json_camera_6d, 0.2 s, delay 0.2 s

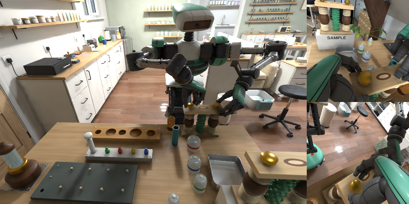R 169 6 673, 2 86 50, 88 -26 40, 39, tips 15 20 124, 24 73 125, 6 74 125, -10 40 66, -22 39 60. L 297 29 677, -69 61 40, 5 -51 86, 52, tips 16 -13 125, 24 -80 125, 6 -80 125, -10 -43 56, -22 -42 51. Base. Camera 530, -2 -86 -51
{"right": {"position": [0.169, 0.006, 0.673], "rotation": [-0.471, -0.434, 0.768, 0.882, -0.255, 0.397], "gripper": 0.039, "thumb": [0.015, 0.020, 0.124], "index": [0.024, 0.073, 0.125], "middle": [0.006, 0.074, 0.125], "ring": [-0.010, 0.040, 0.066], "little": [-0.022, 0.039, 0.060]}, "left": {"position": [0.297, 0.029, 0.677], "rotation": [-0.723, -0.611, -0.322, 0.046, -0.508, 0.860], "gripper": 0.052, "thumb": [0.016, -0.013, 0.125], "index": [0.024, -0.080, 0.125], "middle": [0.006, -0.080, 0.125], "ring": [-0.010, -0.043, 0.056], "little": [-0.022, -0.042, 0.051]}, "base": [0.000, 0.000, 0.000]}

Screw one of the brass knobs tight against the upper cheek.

{"right": {"position": [0.168, 0.007, 0.672], "rotation": [-0.470, -0.438, 0.766, 0.882, -0.252, 0.397], "gripper": 0.029, "thumb": [0.015, 0.025, 0.124], "index": [0.024, 0.069, 0.125], "middle": [0.006, 0.069, 0.125], "ring": [-0.010, 0.040, 0.066], "little": [-0.021, 0.039, 0.059]}, "left": {"position": [0.297, 0.029, 0.677], "rotation": [-0.723, -0.612, -0.322, 0.048, -0.508, 0.860], "gripper": 0.037, "thumb": [0.017, -0.042, 0.118], "index": [0.023, -0.064, 0.122], "middle": [0.006, -0.064, 0.121], "ring": [-0.010, -0.044, 0.056], "little": [-0.022, -0.042, 0.051]}, "base": [0.000, 0.000, 0.000]}
